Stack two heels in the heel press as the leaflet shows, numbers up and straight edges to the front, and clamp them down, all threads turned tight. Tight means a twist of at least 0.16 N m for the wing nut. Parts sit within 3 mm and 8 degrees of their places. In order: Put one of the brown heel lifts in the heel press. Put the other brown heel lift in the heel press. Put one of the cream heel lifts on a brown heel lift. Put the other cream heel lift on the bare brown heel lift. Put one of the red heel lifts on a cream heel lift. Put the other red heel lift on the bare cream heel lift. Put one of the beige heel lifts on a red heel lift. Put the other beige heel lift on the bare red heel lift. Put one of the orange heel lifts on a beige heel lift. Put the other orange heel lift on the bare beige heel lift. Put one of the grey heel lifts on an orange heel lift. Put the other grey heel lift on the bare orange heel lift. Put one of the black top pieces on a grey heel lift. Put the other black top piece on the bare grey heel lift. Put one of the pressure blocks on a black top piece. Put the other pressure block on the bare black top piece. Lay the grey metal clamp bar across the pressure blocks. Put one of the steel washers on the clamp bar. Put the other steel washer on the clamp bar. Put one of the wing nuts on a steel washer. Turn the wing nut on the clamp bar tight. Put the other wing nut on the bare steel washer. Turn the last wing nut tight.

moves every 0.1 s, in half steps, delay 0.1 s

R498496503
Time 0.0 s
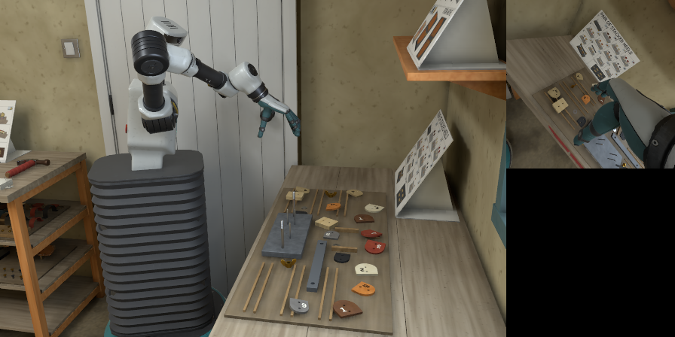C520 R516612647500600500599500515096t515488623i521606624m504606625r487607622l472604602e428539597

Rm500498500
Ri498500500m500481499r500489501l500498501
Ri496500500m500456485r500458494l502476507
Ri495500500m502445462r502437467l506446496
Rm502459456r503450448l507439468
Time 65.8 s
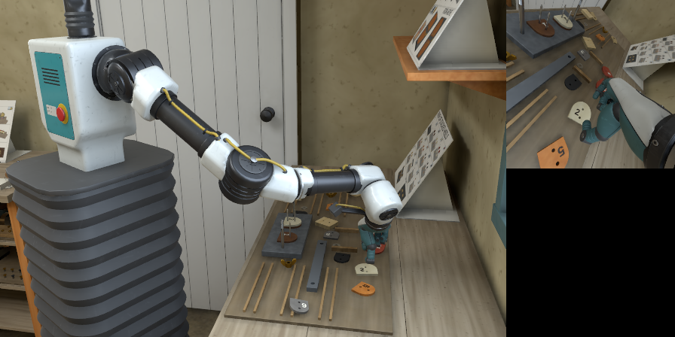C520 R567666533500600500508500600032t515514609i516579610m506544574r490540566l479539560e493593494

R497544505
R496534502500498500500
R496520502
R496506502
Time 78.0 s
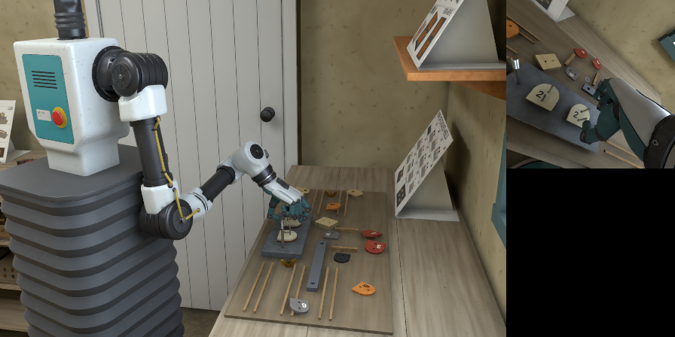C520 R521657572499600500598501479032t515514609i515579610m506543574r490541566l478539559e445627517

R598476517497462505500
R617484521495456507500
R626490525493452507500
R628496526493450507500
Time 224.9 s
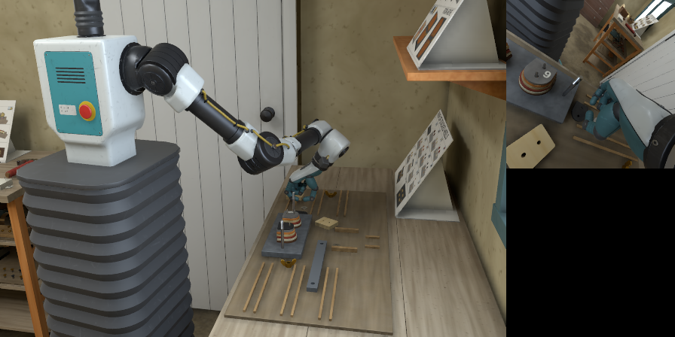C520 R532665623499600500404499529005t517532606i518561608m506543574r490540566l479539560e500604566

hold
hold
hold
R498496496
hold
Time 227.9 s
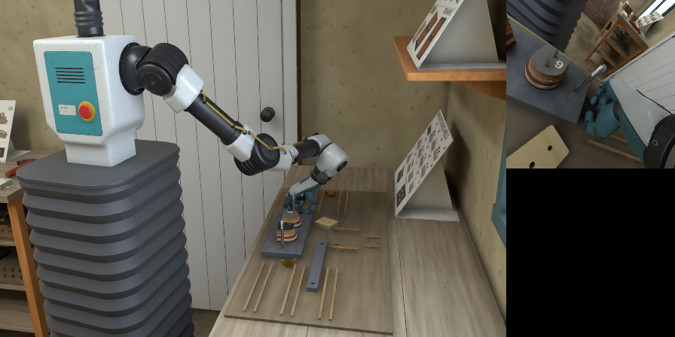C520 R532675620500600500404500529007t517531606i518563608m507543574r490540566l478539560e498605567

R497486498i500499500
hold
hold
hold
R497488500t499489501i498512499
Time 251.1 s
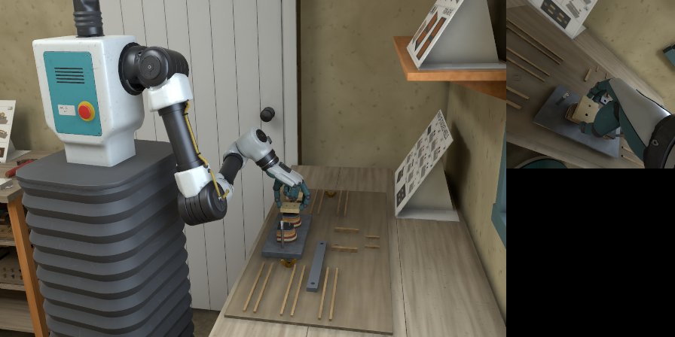C520 R522654594500600500597500477051t515514624i524580625m506580625r490543556l478542551e465622528

R499504502t502515498i499493499m500493498
R499504502
hold
hold
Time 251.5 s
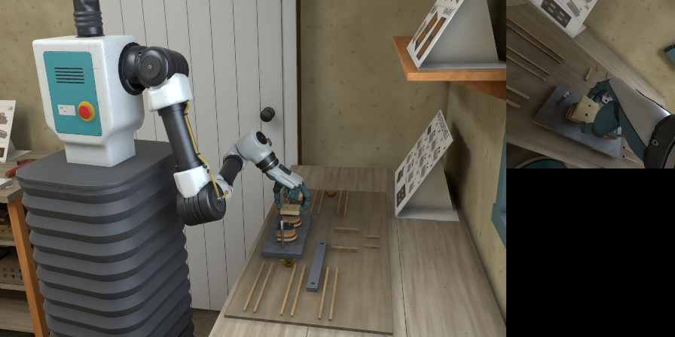C520 R523655594500600500597500477051t515514624i524580625m506580625r490543556l478542551e464622528

hold
Rt500508499i500496500m500496499
Rt499500500i500500501m500499500
Rt500498500i500502500m500502500
Rt500496500i500504500m500504500
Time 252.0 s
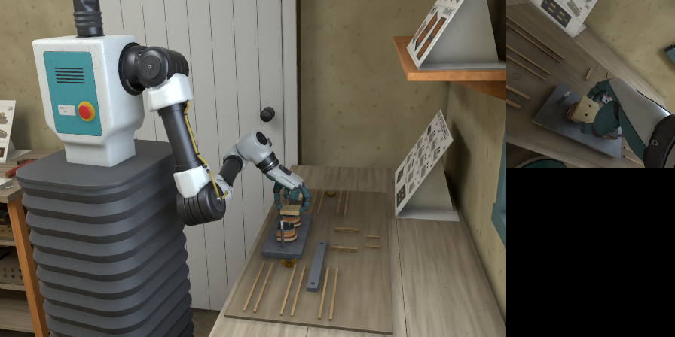C520 R523656594500600500597500477053t515513624i524580625m506580625r490543556l478542551e464622528

hold
Rr500500501l500500501
Rr500499502l500498504
Rr500498506l500499503
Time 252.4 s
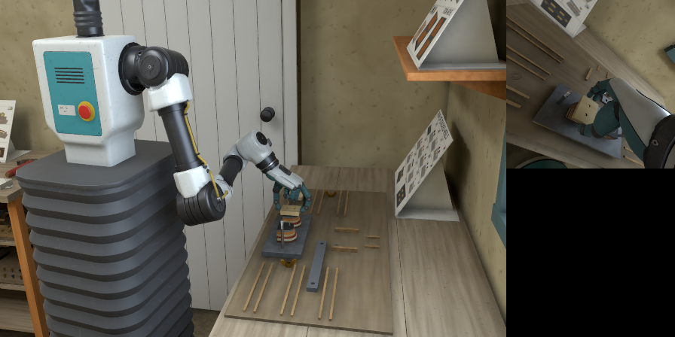C520 R523656594500600500597500477060t515509624i524584625m506584625r490542557l478542551e464622528

R499496502r500499504l501498505
R499494502l500500503
R499488502m500500501r500500502l500500503
R497484500r500500502l500500502
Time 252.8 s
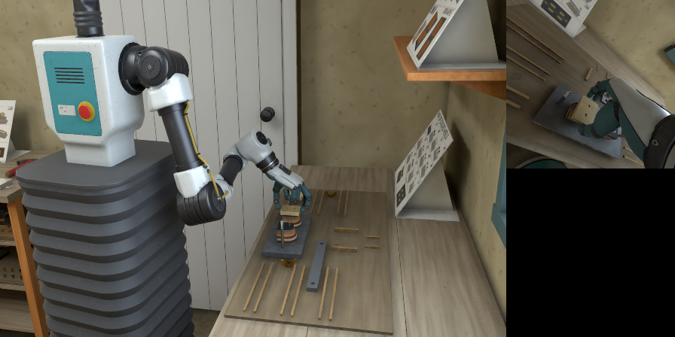C520 R523655594500600500597500477060t515509624i524584625m506584625r490541561l478540557e464622528

R498480513t500501500r500500502
R501478533r500500502l501500501
R506480558r500500502l501500501
R508486583498502499500
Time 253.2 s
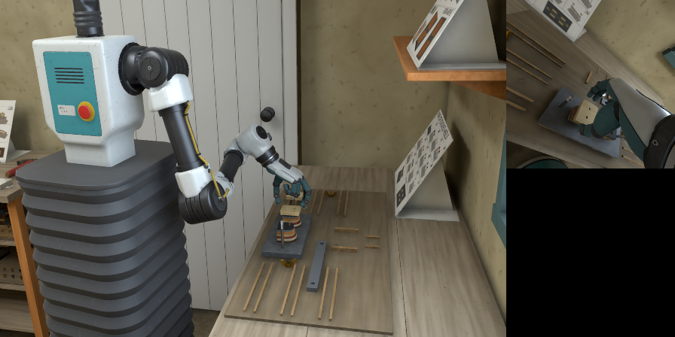C520 R523651598500600501597500477060t515509624i524584625m506584626r490541564l478540558e465623532

R511490606r500499501
R512494618500502500500r500499501
R513496624
R512500626501502498500
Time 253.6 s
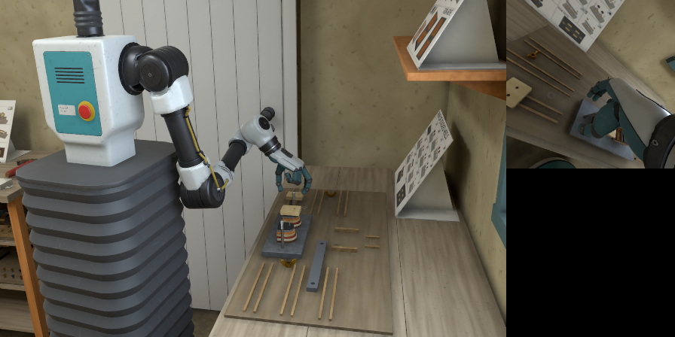C520 R526650620500600500597500476060t515509624i524584625m506584626r490540566l479540559e462625557

R511506620501502498500
R511514613
R509520595
R508528576
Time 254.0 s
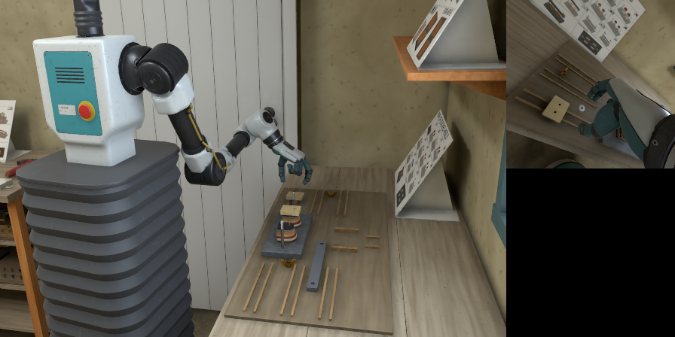C520 R529653648500600500597500475060t515509624i524584625m506584626r490540566l479540559e462616586

R506530551501502498500
R502528528
R499520512
hold
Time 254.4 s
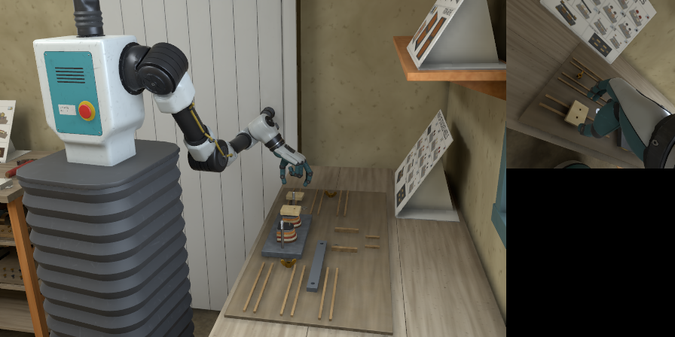C520 R530659656501600500597499474060t515509624i524584625m506584626r490540566l479540559e463612593

hold
hold
hold
R498498499
hold
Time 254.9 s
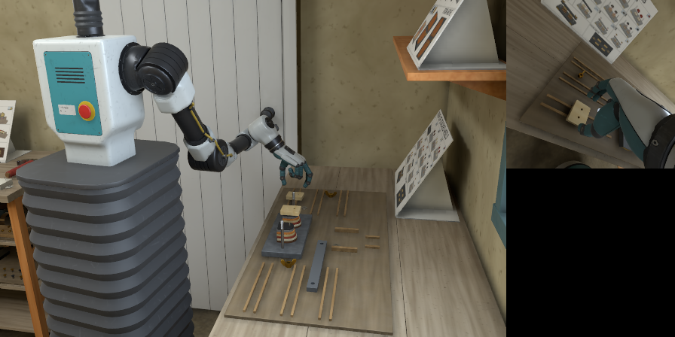C520 R530660656501600500597499474060t515509624i524584625m506584626r490540566l479540559e463612593

hold
hold
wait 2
R498518499
R498538499500500503500
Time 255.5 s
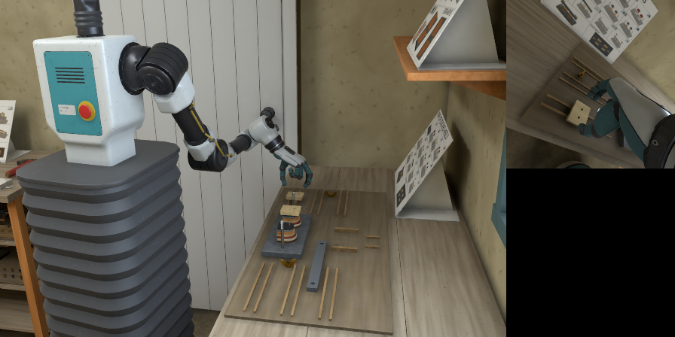C520 R530661656501600500597499474060t515509624i524584625m506584626r490540566l479540559e463612593

R498540499
R498530499
R497518498
R496508499
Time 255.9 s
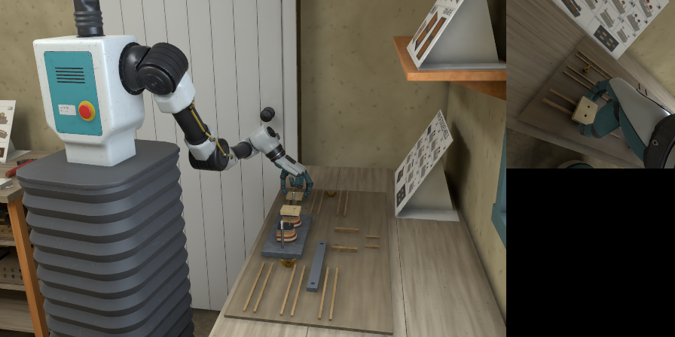C520 R530669656499600500597501474060t515509624i524584625m506584626r490540566l479540559e464612594

hold
hold
R498496499
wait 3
R498496496
hold
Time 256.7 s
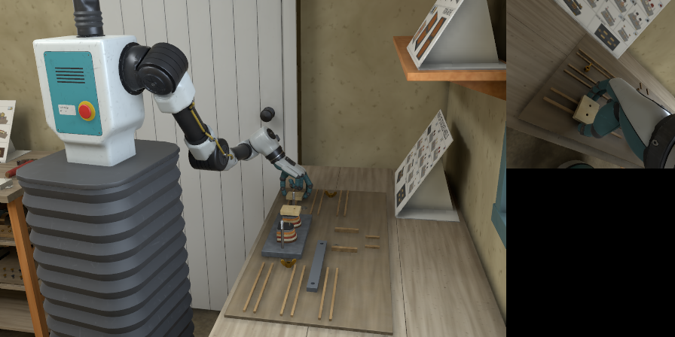C520 R530670656499600500597501474060t515509624i524584625m506584626r490540566l479540559e464612594

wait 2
Rt500505500i500495500m500495500
hold
Rt500505500i500495500m500495500
Rt500501500i500499500m500499500
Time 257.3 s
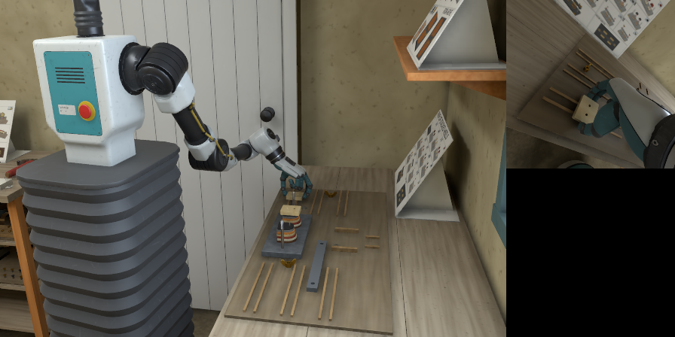C520 R530670656499600500597501474054t515512624i524581626m506581626r490540566l479540559e464612594

Rt500507500i500498500m500497499r500500499
Rt500513499i499495500m500495499r500500497l500500497
Rt501516498i499493499m500493498
Rt501514498r500500497
Rt501515498i500492499m500491498r500500497l501501498
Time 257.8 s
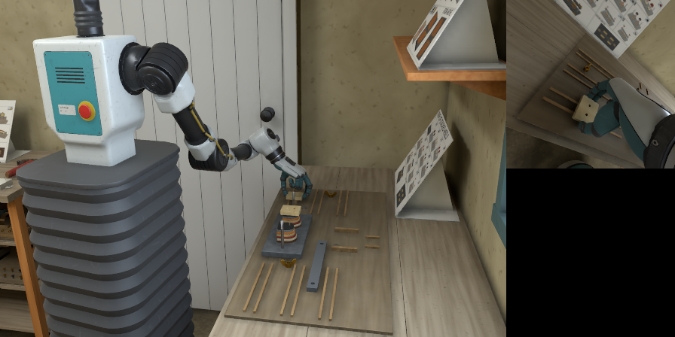C520 R530670656499600500597501474051t515514624i524580625m506580625r490540562l479540556e464612594

Rl501501498
Rr500500497l501501498
Ri499492499r500501497l500500498
hold
R497494498r500501498l500500498
R497492498
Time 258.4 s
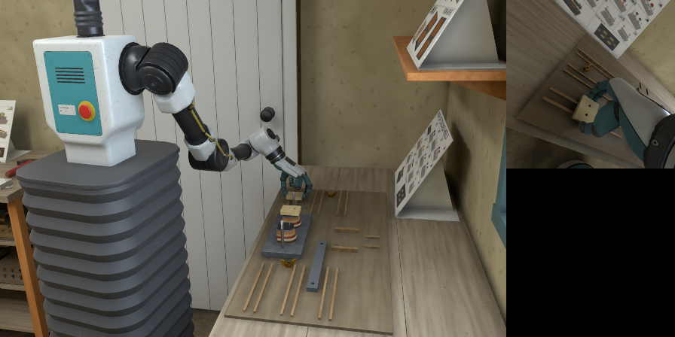C520 R530670656499600500597501474051t515513624i524580625m506580625r490541558l479541553e464612593

R498488499
R498484499r500501499l500501499
R498474499
R498462499
